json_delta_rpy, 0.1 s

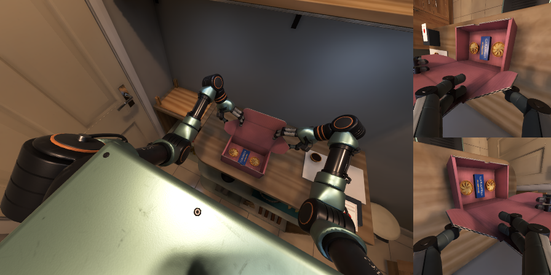R 580 -120 196, -1 57 -82, 2 82 57, 59, tips 0 -39 146, 12 37 146, -12 36 146. L 577 119 197, 1 -57 -82, -4 82 -57, 58, tips 0 39 146, 12 -37 147, -12 -36 147. Base. Camera 116 33 765, 47 25 -85, 48 -88 0

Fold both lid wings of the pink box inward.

{"right": {"position": {"x": -5.6, "y": 8.1, "z": 0.9}, "rotation": {"roll": 1.8, "pitch": 0.4, "yaw": -0.3}, "grip": 0.46, "middle": {"middle_x": 0.0, "middle_y": 0.9, "middle_z": 0.8}}, "left": {"position": {"x": -5.5, "y": -8.1, "z": 0.6}, "rotation": {"roll": -1.8, "pitch": 0.1, "yaw": 0.2}, "thumb": {"thumb_x": 0.0, "thumb_y": -1.0, "thumb_z": -0.7}}}
